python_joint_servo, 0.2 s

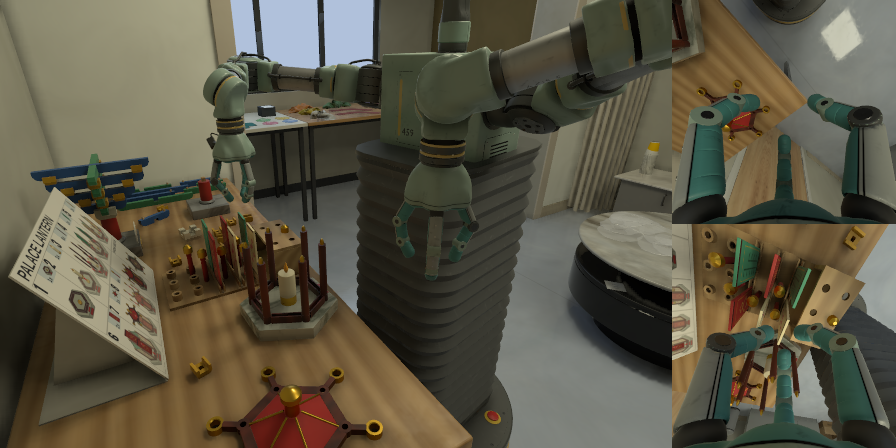R joints 100 56 -101 117 -118 103 49, 435 -275 217, 0 1 -100, -93 36 0, 27, tips 0 -22 146, 19 11 147, -19 11 146. L joints 126 50 -129 132 -102 81 -154, 368 243 240, 0 0 -100, -92 39 0, 62, tips 0 39 147, 33 -20 147, -34 -19 147. Torso joints 375. Base. Camera 799 552 532, -57 -71 -41, -78 63 -2
right.servo_j([1.750, 0.976, -1.758, 2.042, -2.059, 1.789, 0.861])
right.gripper.move(0.027)
right.move_thumb(0.000, -0.022, 0.146)
right.move_index(0.019, 0.011, 0.147)
right.move_middle(-0.019, 0.011, 0.146)
left.servo_j([2.207, 0.877, -2.245, 2.305, -1.779, 1.415, -2.689])
left.gripper.move(0.062)
left.move_thumb(0.000, 0.039, 0.147)
left.move_index(0.033, -0.020, 0.147)
left.move_middle(-0.034, -0.019, 0.147)
torso.move(0.375)
base.move(0.000, 0.000, 0.000)

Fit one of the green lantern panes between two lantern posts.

right.servo_j([1.730, 1.093, -1.818, 2.073, -2.094, 1.741, 0.656])
right.move_index(0.019, 0.011, 0.146)
right.move_middle(-0.018, 0.011, 0.146)
left.servo_j([2.206, 0.876, -2.246, 2.303, -1.778, 1.416, -2.691])
left.move_middle(-0.035, -0.019, 0.147)
